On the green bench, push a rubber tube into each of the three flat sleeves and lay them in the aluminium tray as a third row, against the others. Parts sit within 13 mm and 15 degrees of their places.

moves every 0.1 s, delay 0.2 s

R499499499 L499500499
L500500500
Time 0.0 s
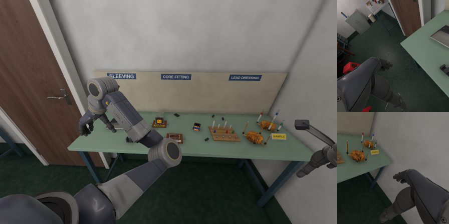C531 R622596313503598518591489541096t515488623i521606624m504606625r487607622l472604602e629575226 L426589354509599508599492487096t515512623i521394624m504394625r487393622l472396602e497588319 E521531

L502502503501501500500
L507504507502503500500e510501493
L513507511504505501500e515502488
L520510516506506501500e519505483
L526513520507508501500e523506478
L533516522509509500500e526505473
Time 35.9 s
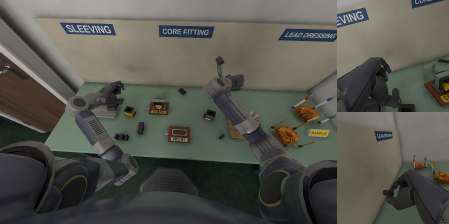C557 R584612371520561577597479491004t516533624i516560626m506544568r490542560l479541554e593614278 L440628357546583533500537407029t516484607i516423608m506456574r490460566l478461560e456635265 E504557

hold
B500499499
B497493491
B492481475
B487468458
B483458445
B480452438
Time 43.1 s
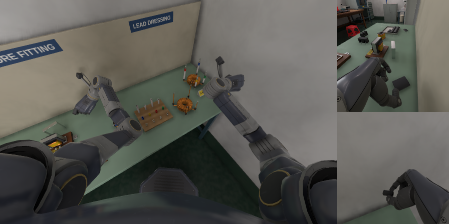C557 R584612371520561577597479491004t516532624i516559625m506544568r490542561l479541554e593614277 L374650349447582521537501593029t516484607i516423608m506456574r490460566l478461560e458616299 E504557

hold
hold
hold
L500500499
L498505499
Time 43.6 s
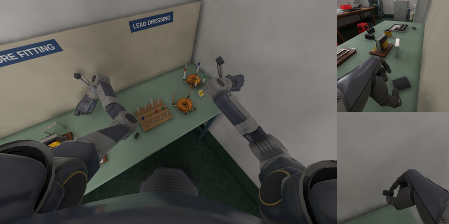C557 R584612371520561577597479491004t516532624i516559625m506544568r490542561l479541554e593614277 L374651349447583518533500594029t516484607i516423608m506456574r490460566l478461560e456613302 E504557

L494514500
L492520501
Rt501505499i500496499 L493519501
L496515500
L498511499
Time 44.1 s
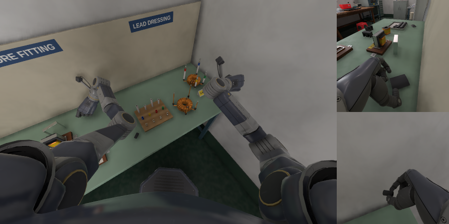C557 R584612371520561577597479491004t516532624i516559626m506544568r490542561l479541554e593614277 L372658349447583518533500594029t516484607i516423608m506456574r490460566l478461560e453613302 E504557

L499507499t500496499i500505500
L500503499
Lt500494500i500505500
Lt500496500i500505500
Li500505500
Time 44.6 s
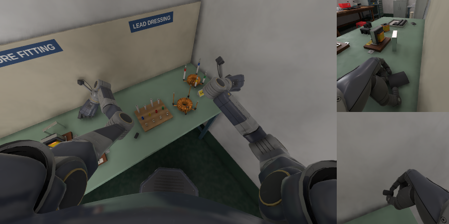C557 R584612371520561577597479491004t516533624i516560626m506544568r490542561l479541554e593614278 L371662350447583519533500594022t517479606i517428608m506456574r490460566l478461559e451613302 E504557

Lt499502500i500501500
Lt499500499i500502499m500500499r500500499l501500499
Lt499498499i500503498m500500497r500500497l501500497
hold
Lt500496499i500504499m500500497r500500497l500500497
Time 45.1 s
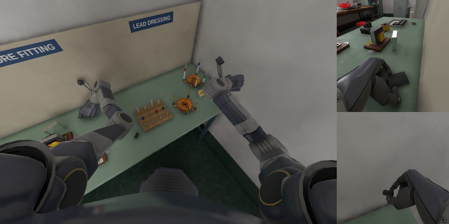C557 R584612371520561577597479491004t516533624i516560626m506544568r490542561l479541554e593614278 L371662350447583518533500594021t517479606i517430607m506456573r490460565l479461558e451613302 E504557

Lt500496499i501505499m500500497r500500497
R496499499500498499500 L500500499m500500497r500500497l501499498
R489498498500494497500 L500496499m500500497r500500497l501499498
R483498497500492495500 L500492499
R478498497500491495500 L500489499t499498499i500504499m500500497r500499498l500500498
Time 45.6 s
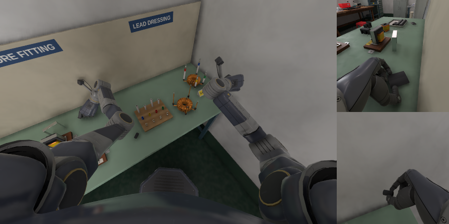C557 R581612371518561577597477496004t516533624i516560626m506544568r490542561l479541554e593615277 L371661350447583518533500594020t517478606i517430607m506456568r490460560l479460554e451613302 E504557

R475497497499489495500 L503488499t500498500i500502500m500499498l500499499
R474497497499489495500e502497502 L507487500m500499500r500498500e509497502
R475497497500490495500 L512486500500504501500t501498500i500502500m500500501l500500501
R475497498500490495500 L516485500500511502500m500501502r500499501l500501502
R474497497499490495500 L518484500500515503500i500502500
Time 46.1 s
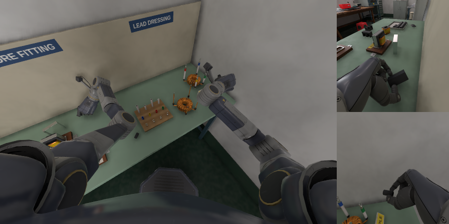C557 R567610370508560580593466516004t516533624i516560626m506544568r490542561l479541554e593615277 L375654350448582521538500593015t517475606i517434607m506456566r490458559l479459553e456613302 E504557

R475497497500490495500e500496504 L518483500500517504500t500498500i500502500m500500501r500500501
R474497497500489495500e501495505 L519484500500518504500i500502500
R475497498500489495500 L519486500500519503500i500502500
R475497498499490494500 L519487501500519503500t500498499i500503499
R474497497499490494500 L520487501500518504500
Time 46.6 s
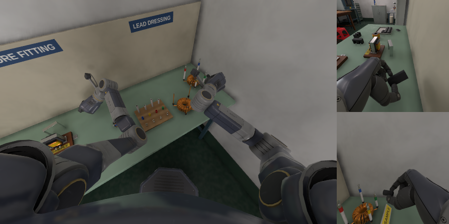C557 R553609369500560580585458532004t516533624i516560626m506544568r490542561l479541554e593613279 L384646351452580537564503577013t518473606i517435608m506456568r490458560l479460555e466623287 E504557

R474497497500489495500e499495507 L520488501501518504500
R474497497500489495500e500493508 L520488502501518504500
R474497497500490495500e498494508 L520488502500518504500
R475497498499490495500e497494508 L520489502500518503500
R475497498499490495500e498494509 L520489502500518503500
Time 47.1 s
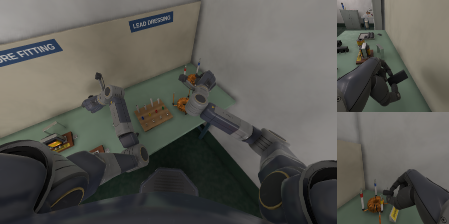C557 R539608368491562578572450548004t516533624i516560626m506544568r490542561l479541554e592611283 L396639353462576553586509550012t518473606i517435608m506456568r490458560l479460555e466631271 E504557

R474497498500490495500e497494509 L520489502500518504500
R474497498500489495500e497494509 L520490502500518504500
R475497497500489495500e497493509 L521490503501519503500
R475497497499490495500e496493510 L521490503501519503500
R474496498499490495500e495492510 L520490503500518504500
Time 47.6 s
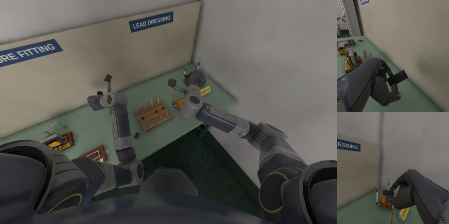C557 R524607368482564575556444561004t516533624i516560626m506544568r490542561l479541554e591607288 L408634355477574564597515517012t518473606i517435608m506456568r490458560l479460555e461635258 E504557

R475497498500490494500e495492510 L520491504500518504500
R474497498500490494500e495492510 L521491504500518503500
R474497498499489495500e494491511 L521491503500518503500
R475497497499489495500e494491510 L521491504501519504500
R475497497500490495500e493490511 L521491504501519504500
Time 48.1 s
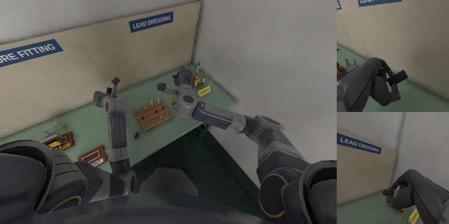C557 R510605367475567569537440571004t516533624i516560626m506544568r490542561l479541554e588603294 L420629358495573568596522483012t518473606i517435608m506456568r490458560l479460555e455637250 E504557

R475496498500490495500 L521491504500518503500
R477497498500490495500 L521492505500518503500
R483497498500491496500 L521492505501519504500
R490498498500494497500 L521492505501519504500
R496499499500497499500 L522492505500518503500
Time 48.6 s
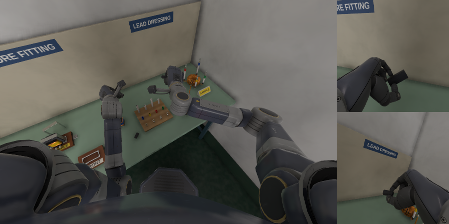C557 R497604366469570564517438577004t516533624i516560626m506544568r490542561l479541554e585598299 L433624361515573567582528451012t518473606i517435608m506456568r490458560l479460555e453637247 E504557

L522492505500518503500
L522492505500519504500
L521493505500518504500
L522493506501518504500
L522493506501519504500
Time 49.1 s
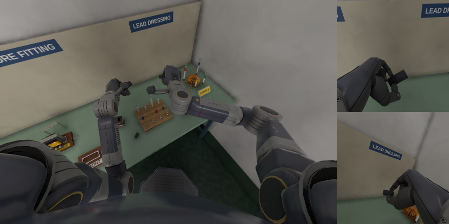C557 R496604366468571563515438577004t516533624i516560626m506544568r490542561l479541554e585598299 L445621364532575559559533426012t518473606i517435608m506456568r490458560l479460555e455637251 E504557

L522493506500519503500
L522494507500518503500
L522493507500518504500
L522493506500519504500
L522494507500519504500
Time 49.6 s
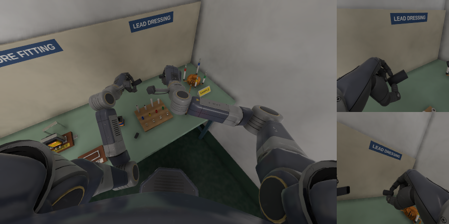C557 R496604366468571563515438577004t516533624i516560626m506544568r490542561l479541554e585598299 L459617368546577544523537410012t518473606i517435608m506456568r490458560l479460555e459635262 E504557

L522494507500518504500
L522494508500518503500
L522494508500518503500e507488528
L522494509501518504500
L518495507501514503500
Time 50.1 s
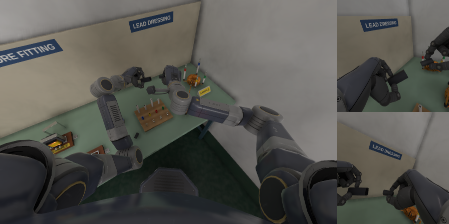C557 R496604366468571563515438577004t516533624i516560626m506544568r490542561l479541554e585598299 L471614372553580528492537408012t518473606i517435608m506456568r490458560l479460555e462630276 E504557

L508497503500507501500
R500499498
L499499498
hold
L502499501500503500500
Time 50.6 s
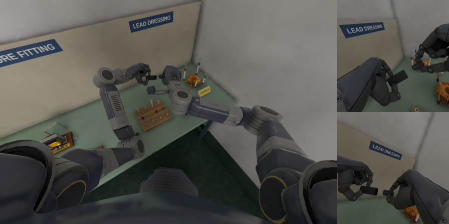C557 R496604366468571563515438577004t516533624i516560626m506544568r490542561l479541554e585598299 L475613373554582521478537410012t518473606i517435608m506456568r490458560l479460555e462627282 E504557

L505498505500509502500
L506498506500509502500
L503498503500505501500
hold
hold
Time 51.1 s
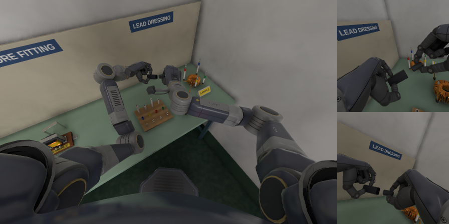C557 R496604366468571563515438577004t516533624i516560626m506544568r490542561l479541554e585598298 L477613375554583515468536412012t518473606i517435608m506456568r490458560l479460555e462625287 E504557

hold
B499501501
L500500499 B496505503
B492512505
B488518508
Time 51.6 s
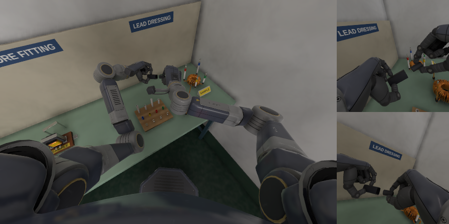C558 R495604366468571563515438577004t516533624i516560626m506544568r490542561l479541554e584598298 L477613375554583515468536413012t518473606i517435608m506456568r490458560l479460555e462624287 E504557

B484524511
B480529514
B476534516
B473538519
B470543521
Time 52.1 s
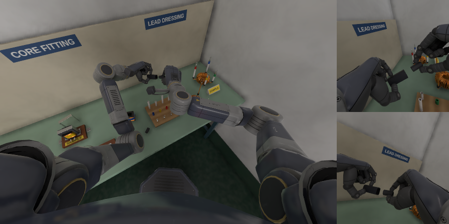C558 R495604365468571563515438577004t516533624i516560626m506544568r490542561l479541554e587598299 L477613375554583515468537413012t518473606i517435608m506456568r490458560l479460555e464625288 E504557

B467547523
Rt499504499i501494498 B465550524
B463552525
B461554526
B460556528
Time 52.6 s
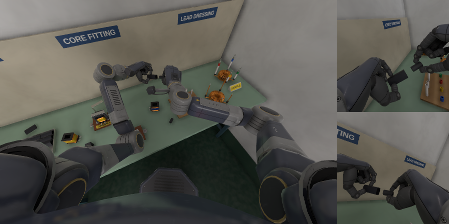C557 R496604366468571563515438577004t515532625i516559625m506544568r490542561l479541554e589598299 L477613375554583515468537413012t518473606i517435608m506456568r490458560l479460555e466625289 E504557

B459557528
B459558528
Rt501505499i500496499 B459558528
B460557528
B461555527
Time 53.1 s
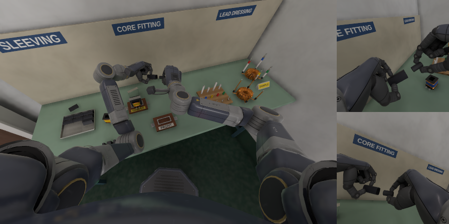C557 R496604366468571563515438577005t515532625i516559625m506544568r490542561l479541554e585598298 L477613375554583515468537413012t518473606i517435608m506456568r490458560l479460555e462625287 E504557

B462552525
B464550524
B467547523
B470543521
B473539519
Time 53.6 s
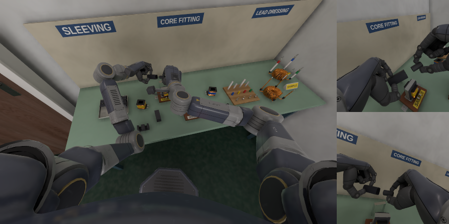C557 R496604366468571563515438577004t516532625i516559626m506544568r490542561l479541554e585598299 L477613375554583515468537413012t518473606i517435608m506456568r490458560l479460555e462625287 E504557

B476535517
B479529514
Lt499499500i501504498 B483524511
B488518509
B492513506
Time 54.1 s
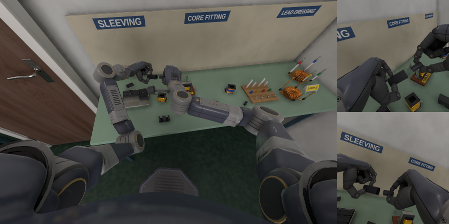C557 R496604366468571563515438577004t516532625i516559626m506544568r490542561l479541554e586598299 L478613376554583515468537413012t518473606i517435608m506456568r490458560l479460555e463625287 E504557

B495507503
hold
hold
hold
hold
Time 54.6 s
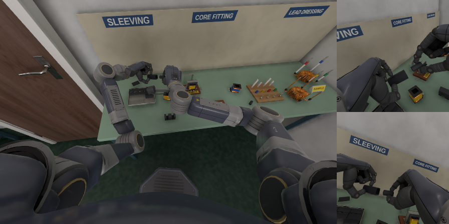C557 R496604366468571563515438577004t516532625i516559626m506544568r490542561l479541554e585598299 L477613375554583515468537413012t517473607i518435607m506456568r490458560l479460555e462625287 E504557

hold
R494502499501503501500
R490504500503505502500
R490504501
R493502502501501501500
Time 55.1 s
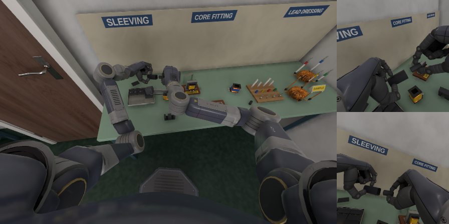C557 R493605366469569566519437575004t516532625i516559626m506544568r490542561l479541554e581599299 L477613375554583515468537413012t517473607i518435607m506456568r490458560l479460555e462625287 E504557

R494501502
R493501501
R493501502
R493501502
R495501502
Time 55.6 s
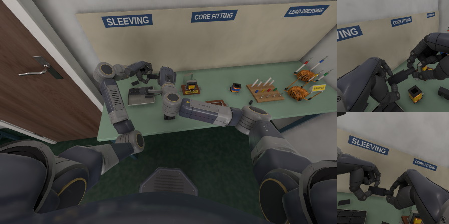C557 R489606368469568566520436575004t516532625i516559626m506544568r490542561l479541554e577600301 L477613375554583515468537413012t517473607i518435607m506456568r490458560l479460555e462625287 E504557

R497501501t501504499i500497499
R498500499t500501500i500499500
Rt500499500i500501500
R500499499t500498500i500502500
Rt500497500i500503500
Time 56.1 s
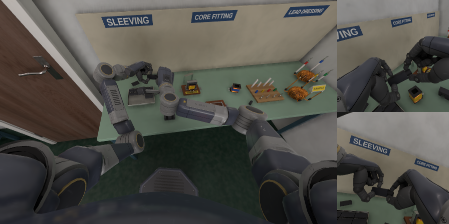C557 R488607369469568566520436575006t515532625i515561626m506544568r490542561l479541554e575600301 L477613375554583515468537413012t517473607i518435608m506456568r490458560l479460555e462625287 E504557

Rt500496500i499504500
Rt500494500i499507500m500500502r500500502l500500502
Rt500496500m500499504l500499504
Rr500500502
Ri500501500m500499503r500500502l500499503
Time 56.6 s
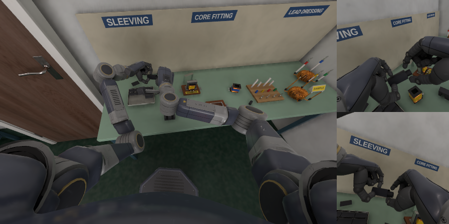C557 R488607369469568566520436575015t515525625i515568626m506544570r490542562l478540556e575600301 L477613375554583515468537413012t517473607i518435607m506456568r490458560l479460555e462625287 E504557

R501499498m500500502r500500502
R505499496502500504500m500500502e507502496
R510499494504500508500r500499501
R510501491505499511500r500499501l501500500
R507504489505499512500 Lt501498498i500503499
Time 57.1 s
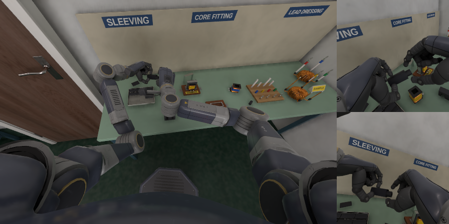C557 R490607368465564568524436573016t515525625i515569626m506543574r490541565l478539559e578602299 L477613375554583515468537413012t517473607i518435607m506456568r490458560l479460555e462625287 E504557

R502507489505499512500r500499501
R498509490506499512500e501516485
R494508496506499512500e497513490
R490506501505499511500e492510495
R489504504503499507500
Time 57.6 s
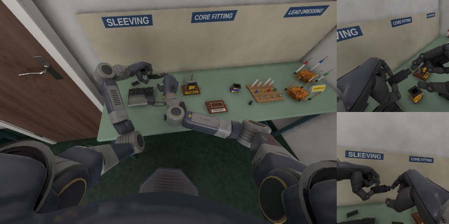C557 R489610364450546574538435566016t515525625i515569626m506543574r490540566l479539559e580611290 L477613375554583515468537413012t519473606i517435608m506456568r490458560l479460555e462624287 E504557

R490503504
R491502503
R493501502
R496500501
R498500500 Lt499499500
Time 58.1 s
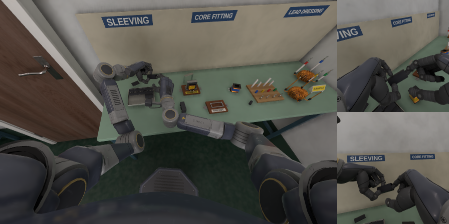C557 R484611366448542574541436565016t515525625i515569626m506543574r490540566l479539559e576613291 L477613375554583515468537413012t519473606i517435608m506456568r490458560l479460555e462625287 E504557

hold
hold
R500499499
hold
R501499499
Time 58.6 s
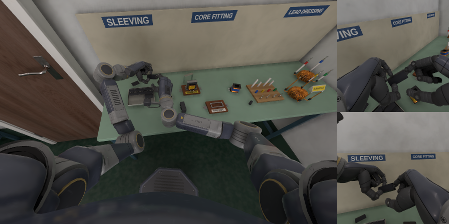C557 R483612366448542574541436565016t515525625i515569626m506543574r490540566l479539559e575612292 L477613375554583515468537413012t518473607i517435608m506456568r490458560l479460555e462625287 E504557

R507497496 L499500500
R513495492 L496502500500499501500
R518494490e517500492 L490508500500494503500
R522493489e520499490 L483516499499489506500
R528491486e525500485 L476525499498486508500
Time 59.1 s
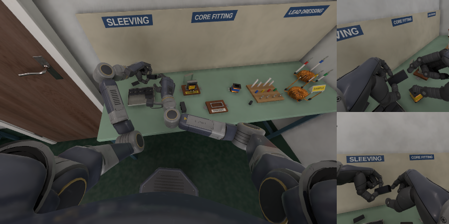C557 R488610364448542574541436565016t515525625i515569626m506543574r490540566l479539559e580613289 L475615376552584517471536411012t518473607i517435608m506456568r490458560l479460555e462625286 E504557

R531490484e528499482 L471530499498485509500
R526492487e524498484 L470533499499485509500
R519494491e517497488 L471535499499485509500
R510496495e508498494 L474537500498485509500
Re502499499 L478538500498485509500
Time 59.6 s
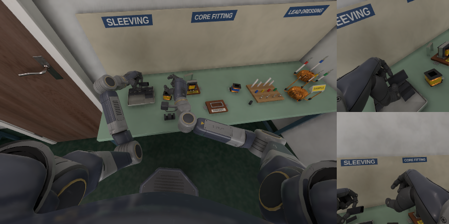C557 R502606358448542574541436565016t515525625i515569626m506543574r490540566l479539559e592612281 L459632376532591526491530405012t518473607i517435608m506456568r490458560l479460555e459631275 E504557

R500500499 L486533499499486508500
L493524499499488507500
L497512499t499499499
L499503499500498501500
hold
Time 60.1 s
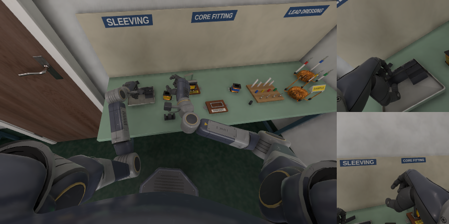C557 R503606357448542574540436565016t515525625i515569626m506543574r490540566l479539559e593612280 L451647377514595528509527404012t518473607i517435608m506456568r490458560l479460555e459634266 E504557

hold
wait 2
L501499499
L501498500
hold
hold
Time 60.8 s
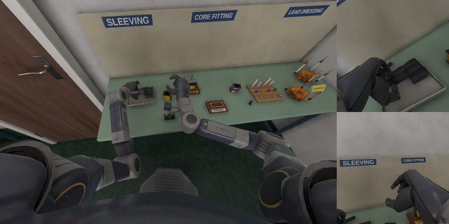C557 R503606357448542574541436565016t515525625i515569626m506543574r490540566l479539559e593612280 L451647377513595529509527404012t518473607i517435608m506456568r490458560l479460555e459634266 E504557

hold
L499509501
L499519503
L498520503
L499516502
L500512501
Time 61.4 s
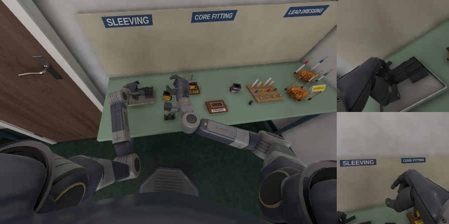C557 R503606357448542574541436565016t515525625i515569626m506543574r490540566l479539559e593612280 L451652378513595528509527404012t518473607i517435608m506456568r490458560l479460555e459634266 E504557

L500508500
L500504499i500501500
L500502499t500501500i500499500
Lt500503500i500498500
Lt500504501i500496500
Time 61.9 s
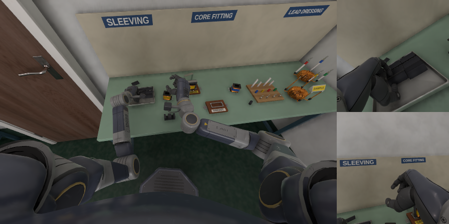C557 R503606357448542574541436565016t515525625i515569626m506543574r490540566l479539559e593612280 L451658379513595528509527404013t517473607i517435608m506456568r490458560l479460555e458635265 E504557

Lt499505500i499496500
Lt499506499i499494499m500500503r500500502l500500502
Lt499503499m500500505
Li500498500l500500503
R502500499500501501500 Lt500499500m500500503r500500502
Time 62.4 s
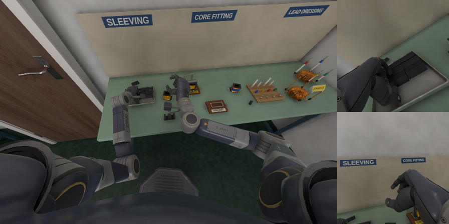C557 R503606357448542574541436565016t515525625i515569626m506543574r490540566l479539559e593612280 L451658379513595528509527404024t516481606i517427607m506456571r490458562l478460556e458635265 E504557

R511503499499507503500 L500495499
R523506499498512505500e497510489 L500490499m500500501r499500502l500500501
R534508499497515506500e501511483 L500486499m500500501
R541510499496516507500e502511479 L500484499r500501501
R544511499496517507500e503510479 L499483501r500501501l501501501
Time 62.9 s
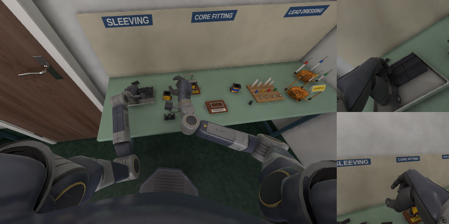C557 R510607357455541579552440561016t515525625i515569626m506543574r490540566l479539559e593616275 L451655379514595528509527404023t516480606i517427608m506456574r490458564l478460558e459634266 E504557

R544511500496517507500e502509481 L498484503
R544510501496517507500e500509482 L497483506499498499500r500501501
R543510500496517507500e499508483 L496481510498495497500t500503500i500496500
R544511500497517507500e498507485 L494482513498493496500t499504501i499495500
R544511501497517507500e497507486 L492484515497492496500
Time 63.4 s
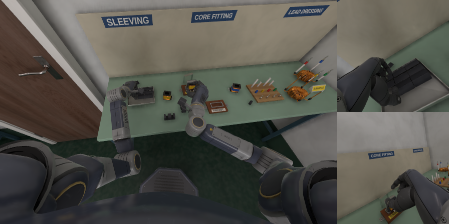C557 R535614358476543587576453544016t515525625i515569626m506543574r490540566l479539559e594621264 L450646381514595528512526404023t516480606i517427608m506456574r490460566l479461560e460632272 E504557

R544510501496517507500e496506489 L491487517497492496500t500502500
R543510500496517507500e496505491 L492490519497493496500
R543511500496517506500e495505493 L491494520497493496500
R543511501496517507500e495504496 L490497521497492496500
R544511501496517507500e496503499 L491500520498492496500
